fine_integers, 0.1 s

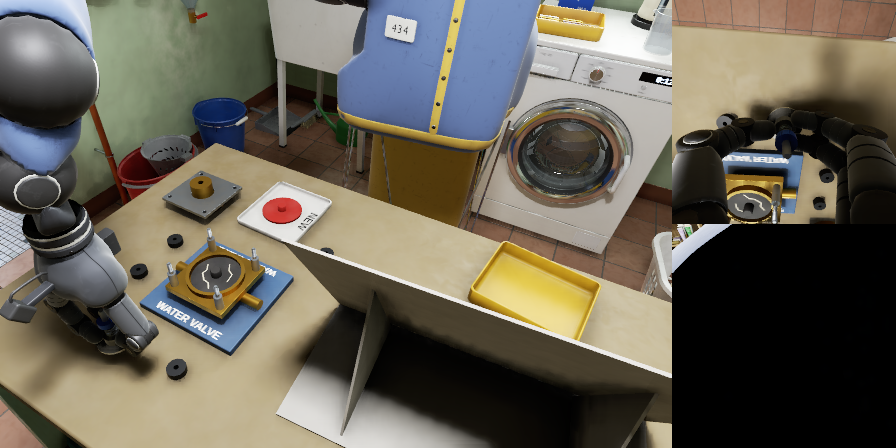R 863 -224 37, -1 0 -100, -13 -99 0, 15, tips 0 -21 158, 15 17 160, -15 16 160. Camera 1090 161 552, -71 -25 -66, -36 93 3
86258,-22402,3746,31340,-2041,-227,1533,0,-2112,15808,1517,1695,16029,-1517,1648,16013

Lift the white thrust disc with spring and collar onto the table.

86194,-22373,1041,31360,-2043,-77,71,0,-1649,15606,1517,1164,15769,-1517,1246,15839
